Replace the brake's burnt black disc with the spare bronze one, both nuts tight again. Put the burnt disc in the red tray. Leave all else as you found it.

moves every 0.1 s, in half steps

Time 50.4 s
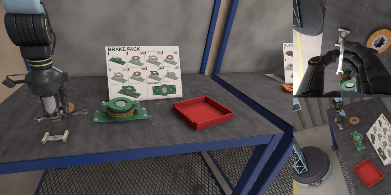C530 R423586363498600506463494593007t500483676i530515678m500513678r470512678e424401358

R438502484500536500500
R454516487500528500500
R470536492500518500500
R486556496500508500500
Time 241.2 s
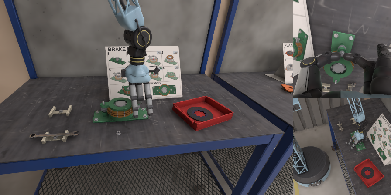C530 R494594405500600500531500405006t500483657i530609669m500513659r470608669e448426365

hold
hold
R500504500500480500500
R500506500500460500500t500501500m500499500
R500506500500430500500t500499500m500501500
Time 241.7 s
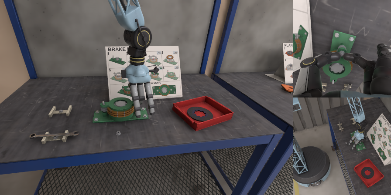C530 R494594405500600500542500409006t500483657i530609669m500513659r470608669e449426365

R500506500500404500500
R500504500500386500500t500498500m500501500
R502502499500382500500m500501500
R500500500501382502500t500497500m500503500
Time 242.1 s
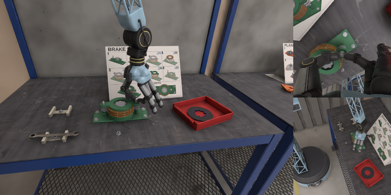C530 R494595405500600500592500461010t500482657i530609669m500515659r470609669e458424363

R499500503501382502500t500495500m500504500
R499500503501382502500t500497500m500504500
R500500500500382500500i500504498r500504498
R501498497501384502500t500500501i500509493m500501501r500510494
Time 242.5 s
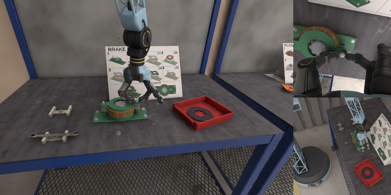C530 R494595406500600500590500543018t500478657i530610668m500519659r470610668e468423359

R499500498501384502500i500511491r500511492
R502500499501384502500i500510492r500509493
R500500500500384500500t500502500i500508493m500499500r500506494
R500498500500384500500t500505500m500496500e555504476
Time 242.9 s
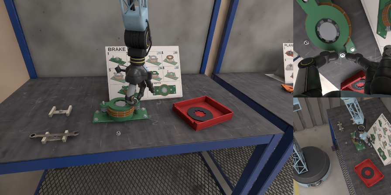C530 R494595405500600500529500596018t500478658i530623659m500519660r470620661e478423355

R500500500501384502500t500505500m500495500
R502500499501396502500t500504500m500495500
R502500499500416500500t500504500m500501500
R499500498500462500500m500501500
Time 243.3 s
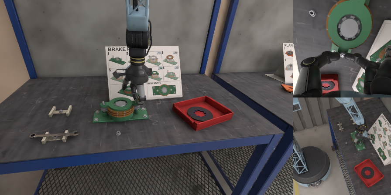C530 R494595405500600500457500591010t500483658i530624657m500517661r470619662e488424351

R499500498500512500500t500499500m500498499
R500500500500564500500t500500499i500498502m500494498r500504497
R498500501500598500500t500502498i500495504m500491496r500499500
R498500501500614500500t500504497i500493506m500490495r500495504
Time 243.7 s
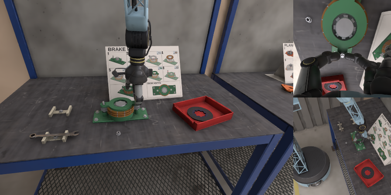C530 R494595406500600500489500599009t500483658i530623658m500516660r470620661e484423353

R499500498500618500500i500492506r500492506
R501500497500618500500i500492506r500492506
R501500497499618498500i500492506r500492505
R501500497497618499500i500492505r500492505
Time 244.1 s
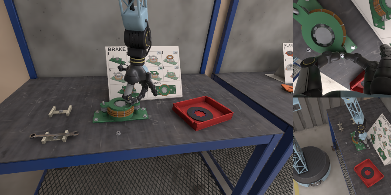C530 R494595406500600500566500575009t500483657i530613666m500516660r470611668e474423357

R501500497498618501500i500492505r500492505
R501500497500616500500i500492505r500492505
R500500496499616498500i500492505m500491496r500493504
R498500497499618498500i500492504
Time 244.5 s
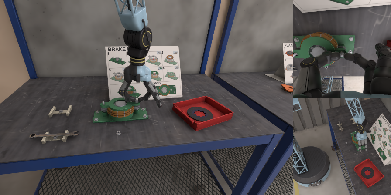C530 R494595406500600500600500501009t500483658i530603672m500515660r470601674e464423361

R498500497497618499500i500491504
R498500497498616501500e453512515
R499502498500614500500t500505498r500498501
R499502498499604498500
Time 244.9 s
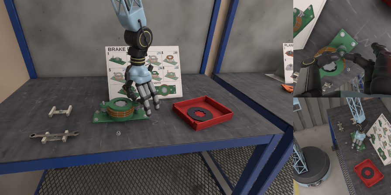C530 R494595405499600500568501427008t500483657i530595676m500515660r470599675e454425364

R499502498499586498500t500504498m500493496
R499502498499540498500t500502499m500497499r500501500
R499502498500490500500t500499500i500501500m500501501
R499502498500438500500m500502501
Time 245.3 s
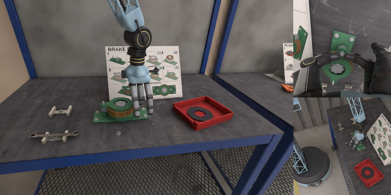C530 R494595405500600500541500409008t500483657i530595676m500514660r470599675e449427365

R500502500500404500500t500499500m500502500
R500502500500386500500t500498500i500499500m500502500
R502502499500382500500t500496500i500501499m500504500r500501499
R500500500501382502500t500496500m500506501
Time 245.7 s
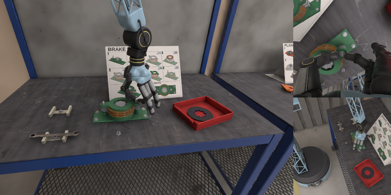C530 R494595405500600500591500459013t500481657i530595676m500517659r470599675e458424363

R501500502501382502500t500498500
R501498502501382502500t500499500i500512494m500502500r500512493
R500498500501382502500i500519489r500515490
R500498500501384502500i500517490m500499500r500518487
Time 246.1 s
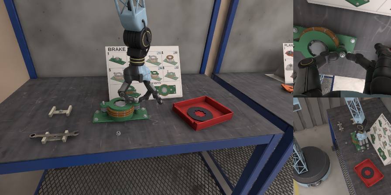C530 R494595405500600500591500541019t500478657i530607670m500521660r470609669e468423359

R499500498500384500500i500513491r500512491e556498478
R500500500502384499500i500510493r500510492
R502500499501384502500i500509493m500499500r500506495
R502500499501384502500t500504501m500496500
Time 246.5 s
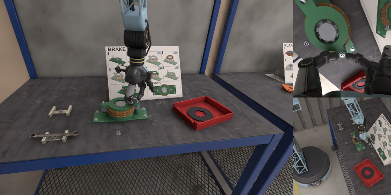C530 R494595405500600500531500595018t500478657i530623659m500520660r470623658e479423355

R502500499500384500500m500495500
R500500500500394500500t500504500m500495500
R500498500500412500500t500504500m500500499
R499500498501456502500t500504500m500501500
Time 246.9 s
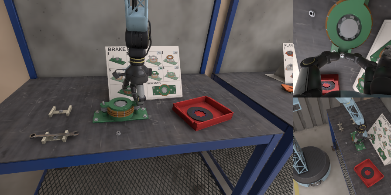C530 R494595405500600500458500591011t500482658i530624658m500516660r470624657e488424351

R500500500501506502500
R498500501500560500500t500504500
R498500501499596498500t500500499m500497499r500499500
R497500499500614500500t500502498i500498502m500493497r500495504
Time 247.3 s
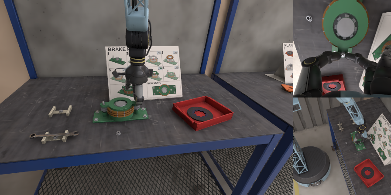C530 R494595405500600500487500599010t500484659i530624658m500518661r470624657e485423353

R498500501500620500500t500504496i500493506m500490495r500493506
R500500500498620501500i500490508r500492506
R500500500498618501500t500505497i500491507r500492506
R499500498499616498500i500492506r500492506
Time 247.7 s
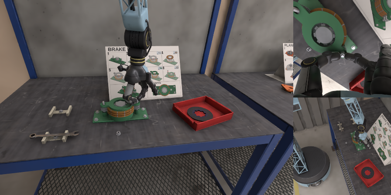C530 R494595405499600500565501576010t500484658i530615665m500517660r470615664e475423357

R499500498499616498500i500492505r500492505
R499500498499616498500i500493505r500492505
R499500498500618500500i500494503r500492505
R501500497500618500500i500496503r500492505
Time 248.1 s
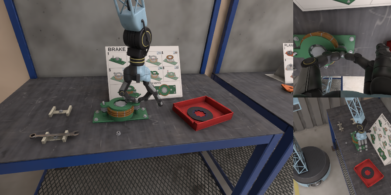C530 R494595406500600500600500503009t500484658i530606671m500517660r470606671e464423361

R501500497497616499500i500498501r500492504
R501500497497616499500i500498501r500493503
R499500498499616498500i500502499r500495502e449512515
R501500497499606498500
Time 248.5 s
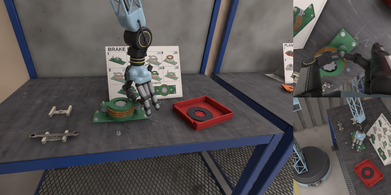C530 R494595406500600500569500428009t500483658i530600675m500516660r470597675e453425364

R501502497499590498500
R501502497500556500500
R501502497500524500500
hold
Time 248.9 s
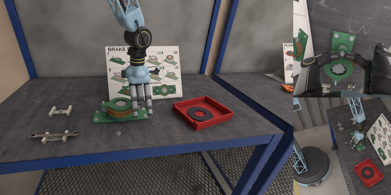C530 R494595406500600500531501405008t500483658i530606672m500515659r470596675e448427365

hold
R499502498499480498500t500505497m500495498r500499501
R499502498500460500500t500502499i500501500m500498499
R499502498500428500500t500499500m500500501r500500499
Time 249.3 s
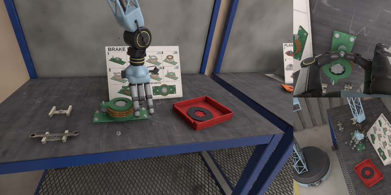C530 R494595406500600500542500409008t500483658i530606672m500515659r470595676e449427365

R499502498500402500500m500501500r500500499
R500502500500386500500t500499500i500500501
R500500500501384502500t500499500m500502500r500501500
R500500500501382502500t500497500m500503500
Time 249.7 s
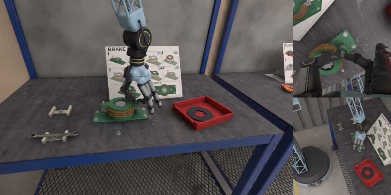C530 R494595405500600500592500461011t500482658i530606671m500516659r470596675e458424363

R501500502501382502500t500496500i500499500m500504500
R499498503500382500500t500497500m500503500
R500498500500384500500i500501499m500501500
R500498500501384502500t500499500i500511493r500511495
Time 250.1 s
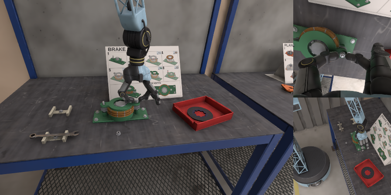C530 R493595406500600500590500543018t500479658i530600675m500520659r470596675e468423359

R502500499501384502500i500518487m500500501r500517491
R502500499501382502500i500515490r500516490
R499500498500382500500t500502500i500516487r500519486
R500500500500384500500t500505500m500496501
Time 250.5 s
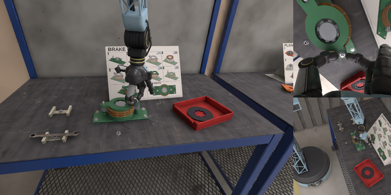C530 R494595405500600500529500596018t500478658i530617664m500520660r470616664e478423355

R500500500501386502500m500495500e555508476
R502500499501396502500t500505500m500495500
R502498499501414502500t500499500m500495500
R500498500500462500500t500500499i500499501m500496498
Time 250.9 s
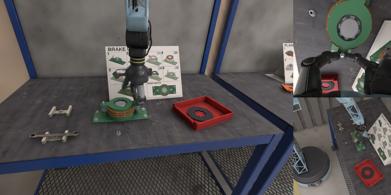C530 R494595405500600500457500590010t500483658i530625657m500516661r470624657e488424351

R498500501500512500500t500503497i500494505m500492495r500496503
R499502498500564500500t500506496i500493506m500489493r500492507
R499500498500598500500i500492506
R499500498500616500500t500506497i500492506m500489494r500492506
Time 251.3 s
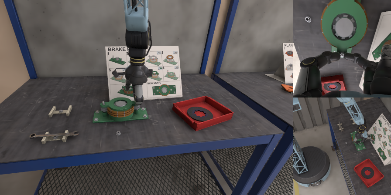C530 R494595406499600500488500599007t500483657i530618663m500514659r470619662e484424353

R499500498499620498500i500492506m500490495r500491506
R499502498497620499500i500492505m500489495r500492505e453498519
R499502498498618501500i500492505r500492505
R499502498500618500500i500492505r500492505
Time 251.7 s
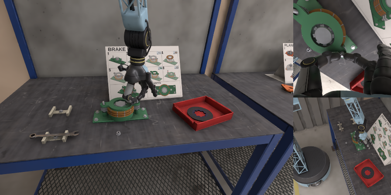C530 R494595406499600500566501575007t500484657i530608669m500514659r470608669e475423357

R499502498499618498500i500492505r500492505
R498502497499618498500i500492505r500493504
R496502497499618498500
R498502497500618500500
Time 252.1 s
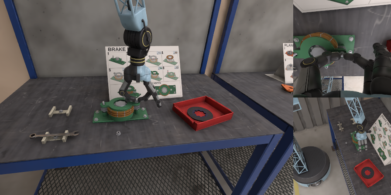C530 R494595406500600500600500501007t500484657i530599675m500514660r470600675e464423361

R497502499498616501500
R497502499498616501500i500501499r500498500
R497502499497616499500
R497502499499606498500i500500499r500498501
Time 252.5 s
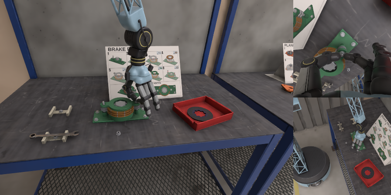C530 R494595406499600500568501427007t500484657i530598675m500514660r470597675e453426364

R497502499499586498500t500504498i500499500m500492496r500498501
R497504499499540498500t500502499m500497498r500499500
R497504499500490500500t500499500i500501500m500501500r500501500
R497504499500440500500r500502499
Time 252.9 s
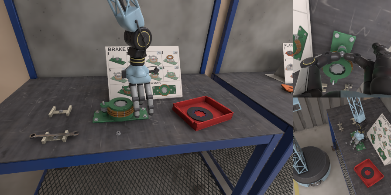C530 R494595406500600500541500409007t500484656i530598675m500514659r470596676e448427365

R500502500500408500500t500498500m500501500
R500502500500392500500m500501500
R500500500500390500500t500497500m500503500
R500500500501392502500t500496500m500504500
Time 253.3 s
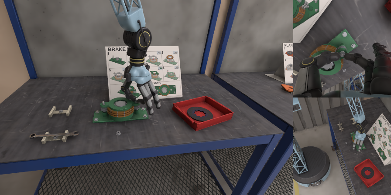C530 R494595405500600500590500456011t500482657i530599675m500516659r470597675e457425363

R501500502501394502500t500501501i500524484m500502501r500527482e558488481
R501500502503394501500t500505501i500526482
R500498500503394501500m500501501r500521485
R499498498500402500500t500505500
